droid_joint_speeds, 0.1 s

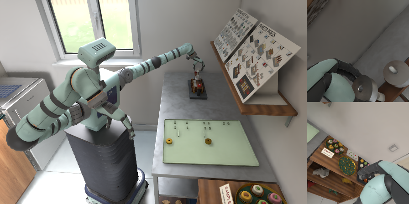R joints 114 92 -58 100 137 -118 77, 456 -325 437, 0 0 -100, 100 0 0, 81, tips 13 -10 103, 18 89 104, 3 90 105. L joints 39 84 3 36 100 -85 0, 437 769 184, 0 2 -100, -93 -36 -1, 45, tips 13 -9 105, 20 -66 105, 5 -66 106. Torso joints 230. Base. Camera 784 -685 874, -39 72 -57, 89 45 -4

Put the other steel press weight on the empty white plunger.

[0.00, 0.00, 0.00, 0.00, 0.00, 0.00, 0.00, 0.00, 0.000, 0.000, 0.000, 0.000, 0.000, 0.000, 0.000, 0.000, 0.000, -0.11, -0.02, 0.04, 0.02, 0.02, 0.06, -0.03, 0.63, 0.000, 0.000, 0.000, 0.000, 0.000, 0.000, 0.000, 0.000, 0.000, 0.000, 0.000, 0.000, 0.00]
